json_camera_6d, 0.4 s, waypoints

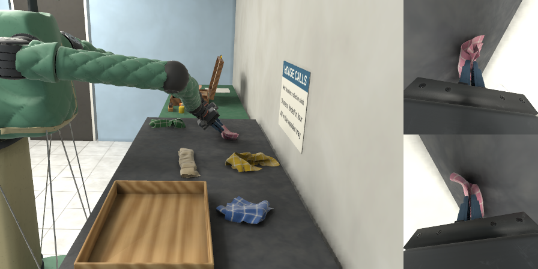R 100 -25 1894, 69 58 43, -71 68 21, 4. L 101 -52 1978, 69 73 -3, 71 -68 -21, 5. Base. Camera 1431, 2 -96 -29
{"right": {"position": [0.100, -0.025, 1.894], "rotation": [0.172, 0.446, -0.878, -0.705, 0.678, 0.206], "gripper": 0.004}, "left": {"position": [0.101, -0.052, 1.978], "rotation": [0.169, -0.124, 0.978, 0.707, -0.676, -0.208], "gripper": 0.005}, "base": [0.000, 0.000, 0.000]}

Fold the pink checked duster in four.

{"right": {"position": [0.067, -0.010, 1.898], "rotation": [0.192, 0.415, -0.889, -0.576, 0.781, 0.240], "gripper": 0.003}, "left": {"position": [0.068, -0.036, 1.983], "rotation": [0.200, -0.150, 0.968, 0.578, -0.780, -0.240], "gripper": 0.004}, "base": [0.000, 0.000, 0.000]}
